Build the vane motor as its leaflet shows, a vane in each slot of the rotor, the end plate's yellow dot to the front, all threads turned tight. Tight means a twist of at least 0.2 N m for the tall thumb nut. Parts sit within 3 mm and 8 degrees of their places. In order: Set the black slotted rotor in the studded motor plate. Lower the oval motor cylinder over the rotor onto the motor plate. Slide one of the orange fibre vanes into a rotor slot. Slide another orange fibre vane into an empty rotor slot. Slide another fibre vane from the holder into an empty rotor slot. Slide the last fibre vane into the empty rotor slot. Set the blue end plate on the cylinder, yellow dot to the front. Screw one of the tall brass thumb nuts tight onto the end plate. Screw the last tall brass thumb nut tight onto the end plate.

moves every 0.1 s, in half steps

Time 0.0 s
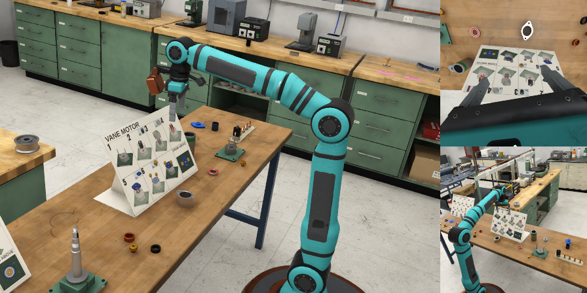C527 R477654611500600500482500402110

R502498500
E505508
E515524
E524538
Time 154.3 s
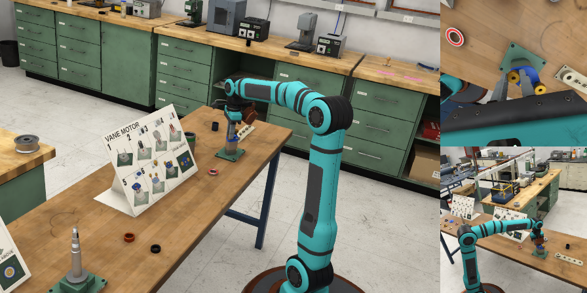C527 R532706689500600500476500597025

R502498499498522500500
R502498498498516500500
hold
hold
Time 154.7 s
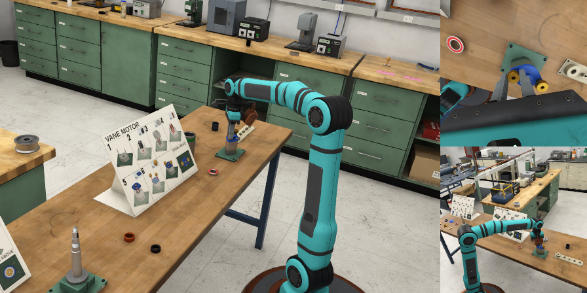C527 R532706689500600500486500599025

hold
R503496496500500500516
hold
hold
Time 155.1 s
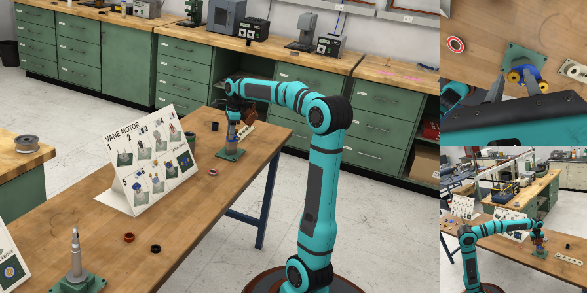C527 R532706689500600499486500599041

R500498498
hold
hold
hold
R502490498
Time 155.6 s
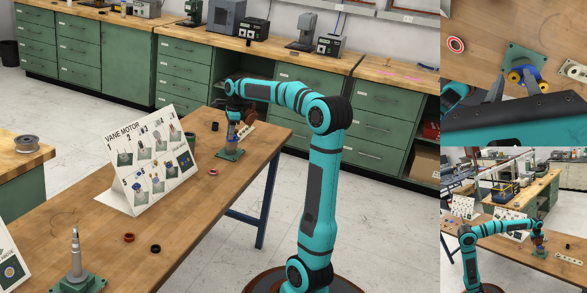C527 R532706689500600499486501599041

R502478498500500500539
R502454498
R503432496
R508416489
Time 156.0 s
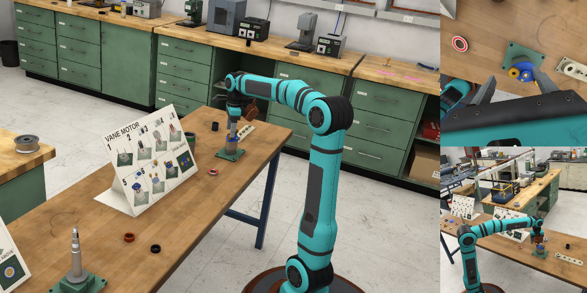C527 R532699689500600499486501599080

R513410478
R521410463
R527416451
R532424448
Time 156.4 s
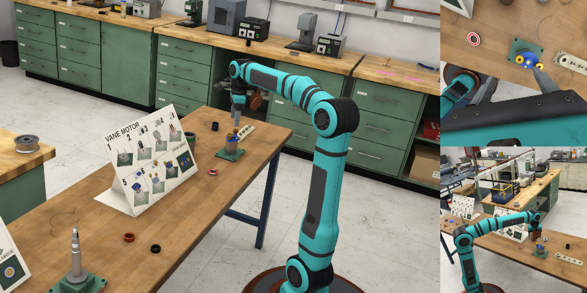C527 R535684683500600500486500599080

R531432450
R523450463
R514468476
R506486489
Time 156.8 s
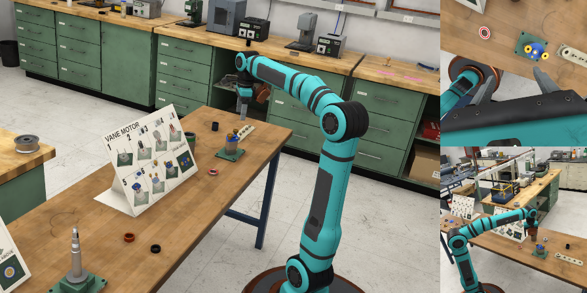C527 R540674676500600500486500599080

hold
hold
hold
hold
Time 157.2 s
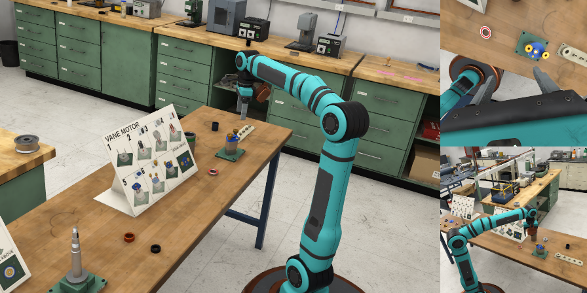C527 R540674676500600499486501599080

hold
hold
hold
hold
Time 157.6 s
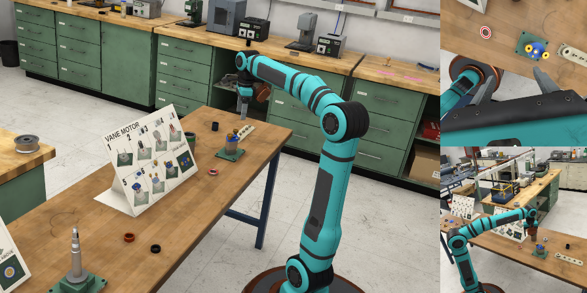C527 R540674676500600499486501599080

done
